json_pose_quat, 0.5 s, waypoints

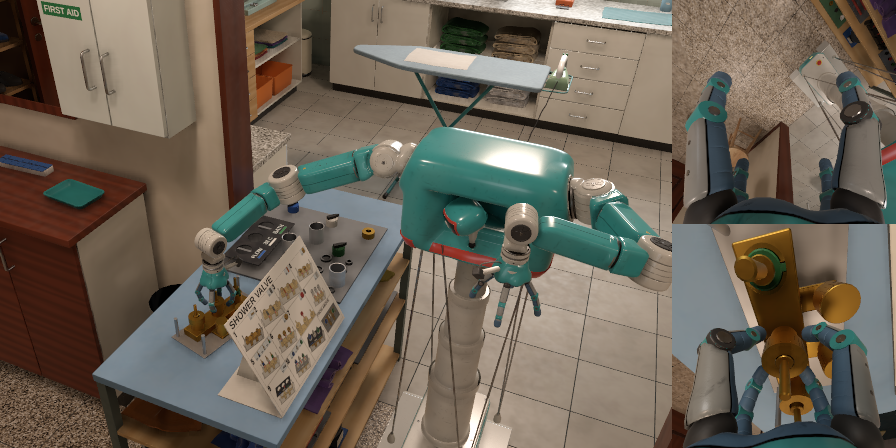R 366 -670 72, 1 1 -100, 94 35 1, 53, tips 0 -33 123, 33 0 123, 0 33 123, -33 0 123. L 396 141 391, 0 0 -100, 0 -100 0, 126, tips 0 73 123, 73 0 123, 0 -73 123, -73 0 123. Base. Camera 1597 234 1348, -77 -33 -55, -41 91 2
{"right": {"position": [0.366, -0.670, 0.072], "rotation": [0.002, 0.572, 0.820, 0.005], "gripper": 0.053, "thumb": [0.000, -0.033, 0.123], "index": [0.033, 0.000, 0.123], "middle": [0.000, 0.033, 0.123], "ring": [-0.033, 0.000, 0.123]}, "left": {"position": [0.396, 0.141, 0.391], "rotation": [0.001, -1.000, 0.001, 0.001], "gripper": 0.126, "thumb": [0.000, 0.073, 0.123], "index": [0.073, 0.000, 0.123], "middle": [0.000, -0.073, 0.123], "ring": [-0.073, 0.000, 0.123]}, "base": [0.000, 0.000, 0.000]}

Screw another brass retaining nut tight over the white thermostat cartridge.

{"right": {"rotation": [0.006, 0.058, 0.998, 0.002], "thumb": [0.000, -0.034, 0.123], "index": [0.034, 0.000, 0.123], "middle": [0.000, 0.032, 0.123]}, "base": [0.000, 0.000, 0.001]}
